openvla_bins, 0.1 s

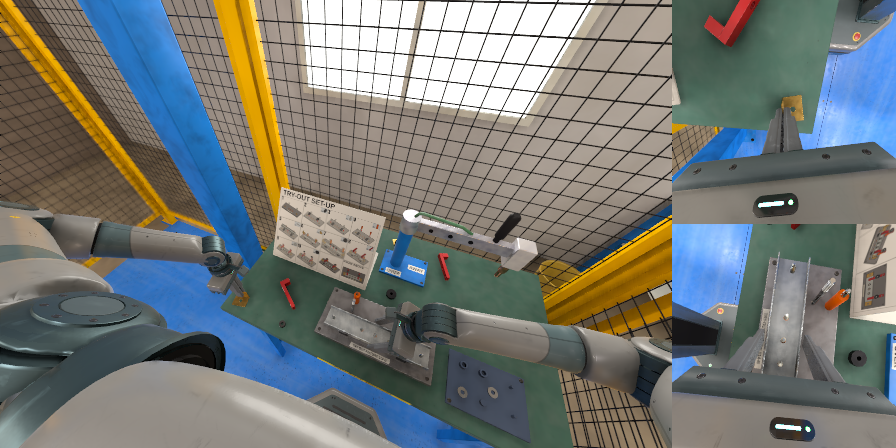R 124 343 697, -40 48 78, 40 -68 62, 72. L -353 253 827, 1 68 73, -18 72 -67, 2. Base. Camera 1667, 0 -68 -73

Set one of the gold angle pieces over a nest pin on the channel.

128 126 126 128 128 128 153 128 126 126 128 128 128 0 128 128 128
